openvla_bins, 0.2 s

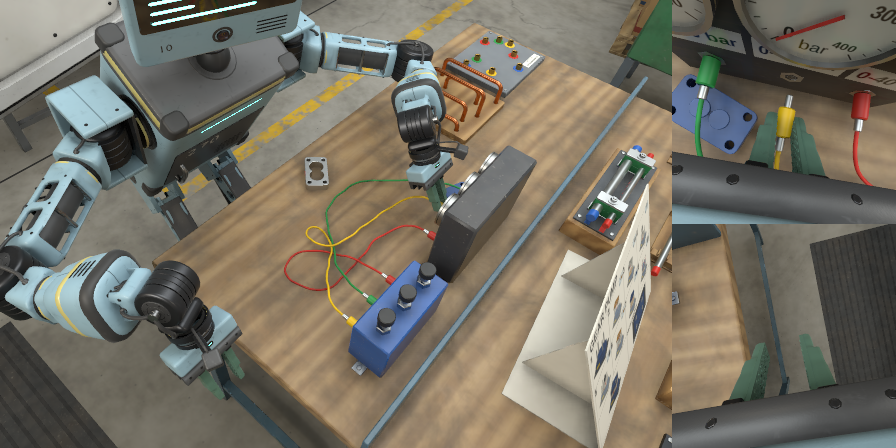R -180 259 802, 27 78 57, -63 59 -50, 34. L 247 -49 1152, 35 81 48, -65 58 -50, 16. Base. Camera 928, 6 -61 -79

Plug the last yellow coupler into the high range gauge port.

128 128 128 128 128 128 79 129 129 128 128 128 128 0 128 128 128
